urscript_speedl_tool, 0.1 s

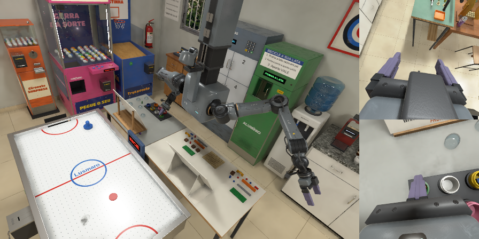R -42 1260 1755, -49 77 -42, -65 0 76, 0. L 814 869 611, 48 71 -52, -74 0 -68, 94. Base. Camera 1322, 8 60 80, 99 -13 0

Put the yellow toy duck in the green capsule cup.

speedl(in_tool([-0.015, -0.001, 0.013, 0.00, 0.00, 0.00]), a=5) # right
rq_move(255) # right
speedl(in_tool([0.000, 0.000, 0.000, 0.00, 0.00, 0.00]), a=5) # left
rq_move(0) # left
set_base([0.000, 0.000, 0.00])
